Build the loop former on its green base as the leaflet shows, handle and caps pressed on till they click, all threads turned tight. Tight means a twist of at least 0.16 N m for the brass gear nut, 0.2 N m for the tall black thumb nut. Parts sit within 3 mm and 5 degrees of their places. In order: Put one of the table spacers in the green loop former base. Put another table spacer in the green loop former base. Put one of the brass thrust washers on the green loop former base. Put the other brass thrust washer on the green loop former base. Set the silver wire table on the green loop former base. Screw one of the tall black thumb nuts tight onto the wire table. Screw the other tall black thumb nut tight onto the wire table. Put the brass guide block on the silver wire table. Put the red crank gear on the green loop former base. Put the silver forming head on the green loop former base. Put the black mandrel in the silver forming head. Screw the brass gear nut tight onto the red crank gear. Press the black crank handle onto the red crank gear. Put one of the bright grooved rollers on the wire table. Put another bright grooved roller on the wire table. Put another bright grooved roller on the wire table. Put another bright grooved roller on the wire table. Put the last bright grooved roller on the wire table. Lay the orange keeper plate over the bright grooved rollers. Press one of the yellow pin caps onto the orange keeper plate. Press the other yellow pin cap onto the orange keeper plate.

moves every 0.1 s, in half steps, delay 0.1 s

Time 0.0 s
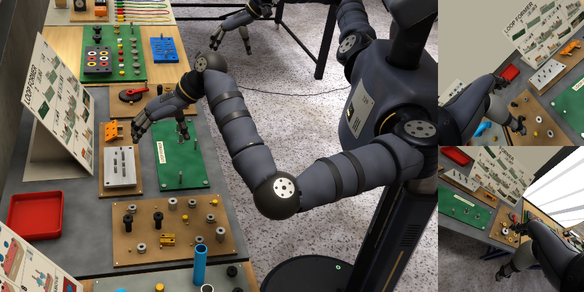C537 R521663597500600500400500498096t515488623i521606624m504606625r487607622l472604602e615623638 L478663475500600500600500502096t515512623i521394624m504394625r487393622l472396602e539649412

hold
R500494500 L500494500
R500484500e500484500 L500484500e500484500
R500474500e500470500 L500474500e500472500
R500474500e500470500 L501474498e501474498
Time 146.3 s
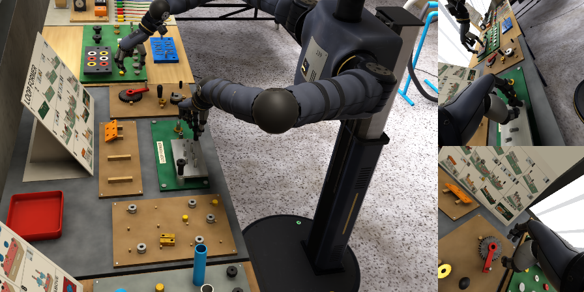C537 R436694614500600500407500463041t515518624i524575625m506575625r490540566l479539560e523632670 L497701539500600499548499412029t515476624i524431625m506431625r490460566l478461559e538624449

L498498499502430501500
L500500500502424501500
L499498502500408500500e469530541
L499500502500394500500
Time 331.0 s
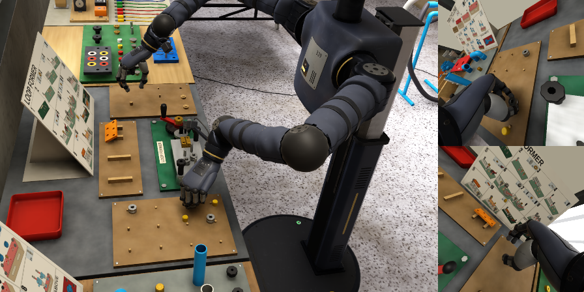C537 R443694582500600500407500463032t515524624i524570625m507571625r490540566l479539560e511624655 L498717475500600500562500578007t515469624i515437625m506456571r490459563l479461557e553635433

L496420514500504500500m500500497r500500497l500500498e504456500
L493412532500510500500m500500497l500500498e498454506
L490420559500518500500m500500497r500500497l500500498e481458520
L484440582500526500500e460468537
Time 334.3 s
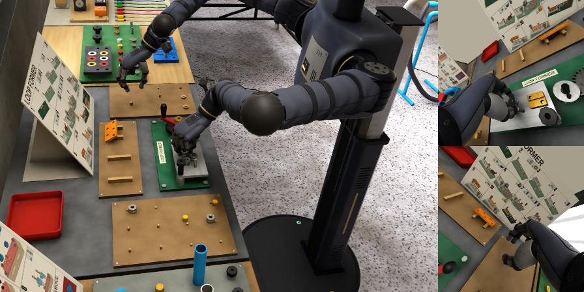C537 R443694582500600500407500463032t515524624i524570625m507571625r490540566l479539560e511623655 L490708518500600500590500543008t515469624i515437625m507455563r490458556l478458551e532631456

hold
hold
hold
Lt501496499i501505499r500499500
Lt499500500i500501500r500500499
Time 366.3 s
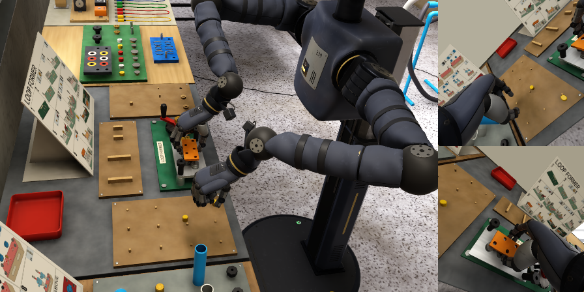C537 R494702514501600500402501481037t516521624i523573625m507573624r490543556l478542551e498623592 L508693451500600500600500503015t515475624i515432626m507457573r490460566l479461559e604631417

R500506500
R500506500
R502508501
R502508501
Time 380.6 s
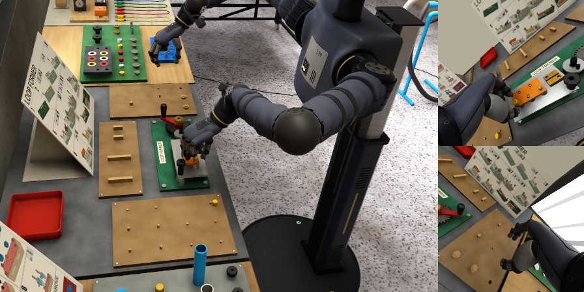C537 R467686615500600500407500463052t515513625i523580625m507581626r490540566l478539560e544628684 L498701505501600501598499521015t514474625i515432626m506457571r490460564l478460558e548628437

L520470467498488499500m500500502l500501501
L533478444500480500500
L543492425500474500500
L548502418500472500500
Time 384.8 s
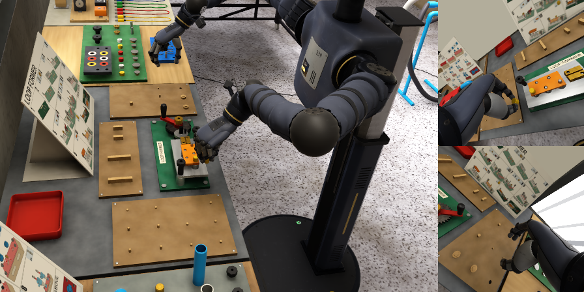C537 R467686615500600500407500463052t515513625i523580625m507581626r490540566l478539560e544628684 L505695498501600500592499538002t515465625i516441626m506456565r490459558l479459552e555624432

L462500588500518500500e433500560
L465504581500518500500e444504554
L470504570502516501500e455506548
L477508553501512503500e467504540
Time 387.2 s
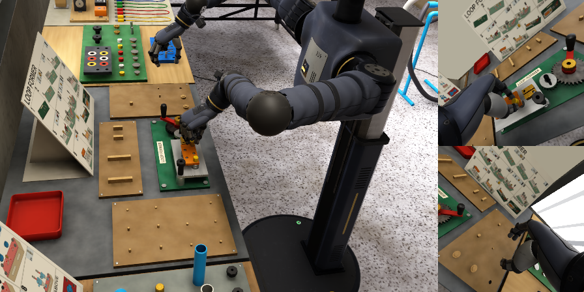C537 R467686615500600500407500463052t515513625i523580625m507581626r490540566l478539560e544629684 L495701523501600501598499520002t515465625i516441626m506455564r490458557l478459552e535628452

hold
hold
hold
Lt503483494i502517494m500500501r500500501l500500501
Lt505473488i505527488
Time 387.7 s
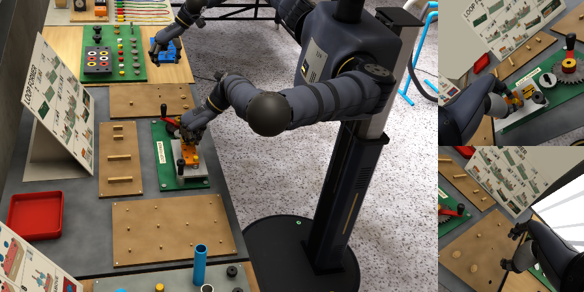C537 R467686615500600500407500463052t515513625i523580625m507581626r490540566l478539560e544629684 L495702523501600501598499520002t515465625i516441626m506455564r490458557l478459552e535628452

Lt505467484i506532484m500500499r499499500l501500500
L500502500500498500500r499499498l500500499
L500504500i507532484
L500508500500500500500t505469486l500499499
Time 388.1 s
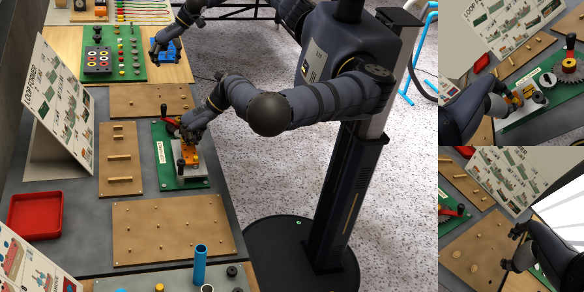C537 R467686615500600500407500463052t515513625i523580625m507581626r490540566l478539560e544629684 L495702523501600501598499521000t516464624i516441626m507455564r490458558l479459552e535628452

L500512500m500500499
L500516500
L500518500
L500518500
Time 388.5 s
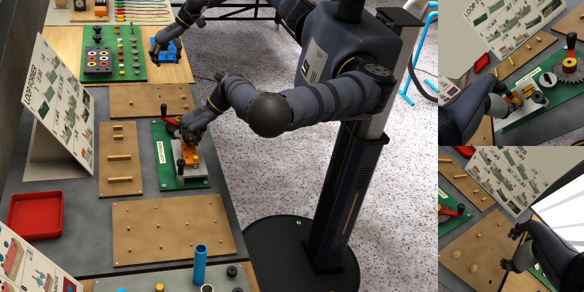C537 R467686615500600500407500463052t515513625i523580625m507581626r490540566l478539560e544629684 L495703523500600501598499521000t515464625i516442626m507455563r489457556l478458551e535629452

L500518500
hold
hold
L500510500t503468485r500499499l500500499
L500500500
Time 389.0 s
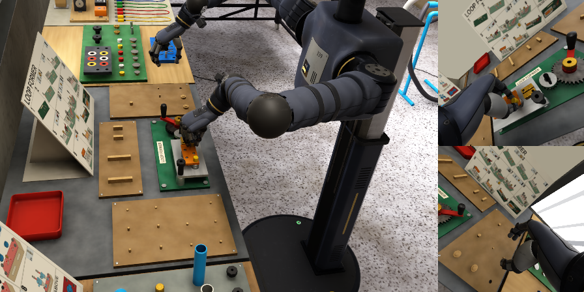C537 R467686615500600500407500463052t515513625i523580625m507581626r490540566l478539560e544629684 L495703523500600501598500521001t516464625i516442626m507455563r489457556l478458551e535630452

L500494500
L500490500
Le498488506
L507492509t508483491
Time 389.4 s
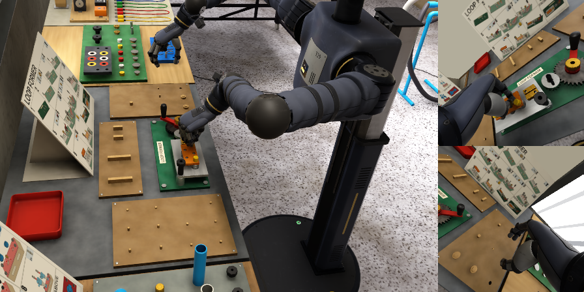C537 R466686615500600500407500463052t515513625i523580625m507581626r490540566l478539560e544629684 L494702522501600501598499521000t510451620i516446625m507455563r490457556l478458551e535628452

hold
L508496508500502500500t505507505i499498501m500501512r500503511l501503509
Lt506504503i501505499m500501511r500503510l501503508
Li501505498m500500505r500501504l501501504
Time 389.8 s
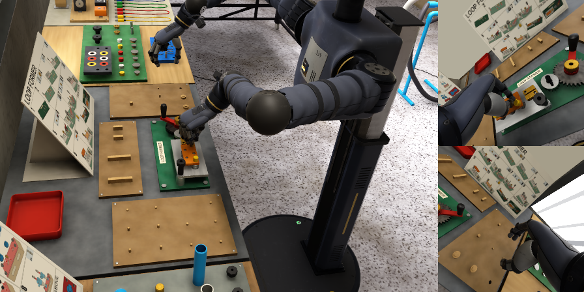C537 R467686615500600500407500463052t515513625i523580625m507581626r490540566l478539560e544628684 L494701522501600500598499521000t509452621i516444626m507457569r490459561l478460555e535627452

Lt506507501i501503498m500500502r500500501l501500502
Lt505514502i499495499r500500501
Lt505519503i499490500m500500503l500500502
L505502504t505519503i498490500r500500502l500500501
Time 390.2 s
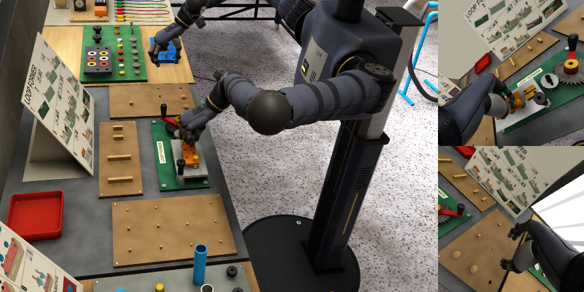C537 R467686615500600500407500463052t515513625i523580625m507581626r490540566l478539560e544628684 L495701522501600500598499521000t512462622i516440625m507457574r490460565l479461559e535627452

Lt504515502
Lt501505501
Lt500501500i500499500
Lt499498500
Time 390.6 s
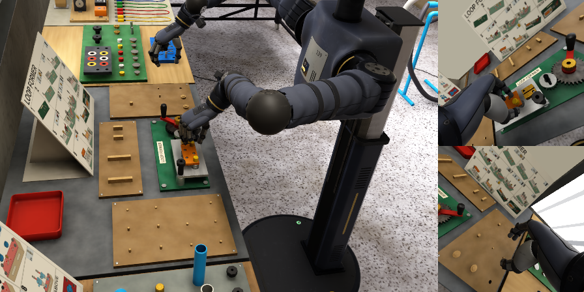C537 R467686615500600500407500463052t515513625i523580625m507581626r490540566l478539560e544628684 L495701523501600500598499520015t515475625i515434625m507456575r490460566l479461559e535627452

L499502502t500498500
L498506504499500502500t500499500
L499508502
L500506500
hold
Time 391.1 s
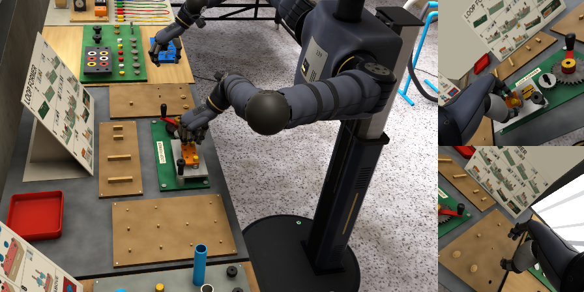C537 R467686615500600500407500463052t515513625i523580625m507581626r490540566l478539560e544628684 L495702523500600500598500520013t515473624i515434625m507456575r490460566l479461559e535628453

hold
hold
Lt500495500i500503500
hold
Li500504500
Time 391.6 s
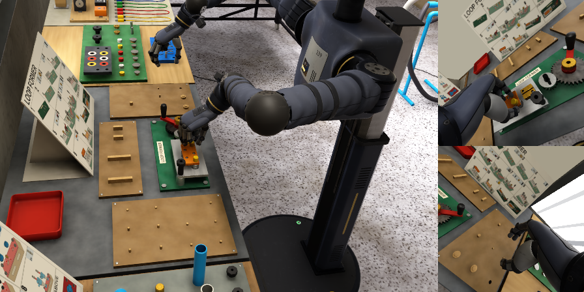C537 R467686615500600500407500463052t515513625i523580625m507581626r490540566l478539560e544628684 L495703523500600500598500520012t515472624i515434625m507456575r490460566l479461559e535628453

Lt500496500i500504500
Lt500496500
Lt500496500i501504500
Lt500501500i501504501
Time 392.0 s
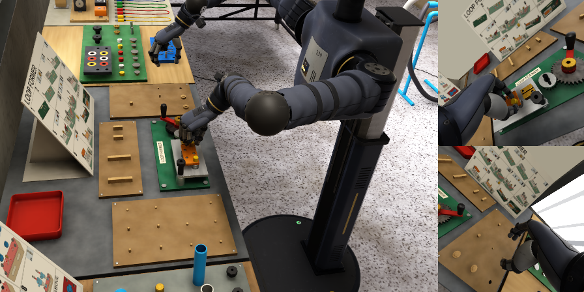C537 R467686615500600500407500463052t515513625i523580625m507581626r490540566l478539560e544628684 L495703523500600500598500520004t515467625i515439625m507456575r490460566l479461559e535628453

Lt500497499i500502500
Lt501490497i501508497m500500498r500500498l500500499
Lt502483494i502513494m500500497r500500497l500500497
Lt502481494i503515494m500500497l501500497
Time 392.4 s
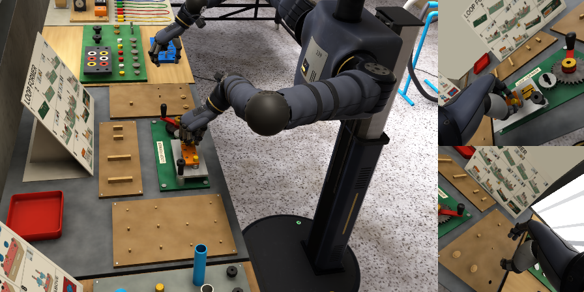C537 R467686615500600500407500463052t515513625i523580625m507581626r490540566l478539560e544628684 L495703523500600500598500520003t515466624i516441625m507456574r490460565l479461559e535628453

L500496500m500500497r500500497
L500494500m500500497r500500497l501499498
L499492502m500500497l501500498
L499492502m500500497r500500497l500500498
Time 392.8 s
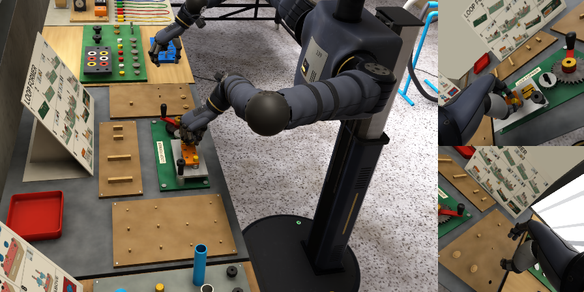C537 R467686615500600500407500463052t515513625i523580625m507581626r490540566l478539560e544628684 L495703523500600500598500520001t515465624i517441625m507456570r490460562l479460556e535628453

Lm500500497l500500498
hold
Lm500500497r500499497l500499498
hold
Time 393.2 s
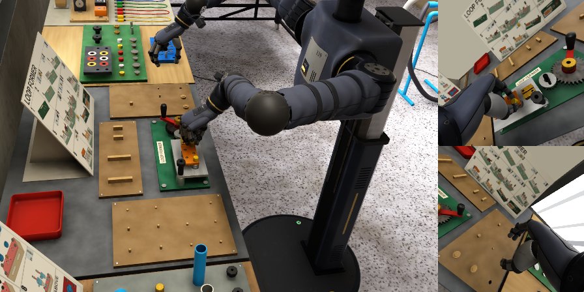C537 R467686615500600500407500463052t515513625i523580625m507581626r490540566l478539560e544628684 L495702523500600500598500520002t515465624i517441625m507456566r490460559l479460553e535628453

Lt501491497i500508497m500500499r500500499
Lt500499500i500499500m500500502r500501502l500501501
Lt500501500i500498500m500500502
Lt500502500i500497500
Lt500503499i500496500
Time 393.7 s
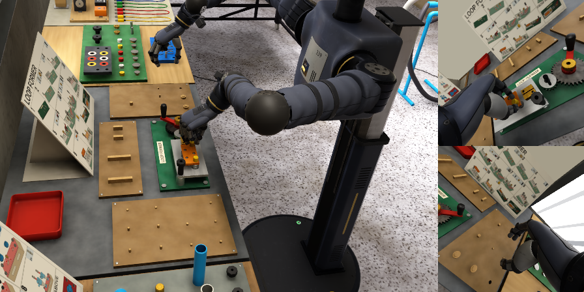C537 R467686615500600500407500463052t515513625i523580625m507581626r490540566l478539560e544628684 L495702523500600500598500520004t515467625i516439625m507456566r490460559l478460553e535628453

Lt501509499i500492500m500500502r500500502l501500502
Lt500516500i499485500r500499503l501501502
L501500498t500515500i499486500m499500505r500500504l501501503
Lt500510500m499500505r500499503l500500502
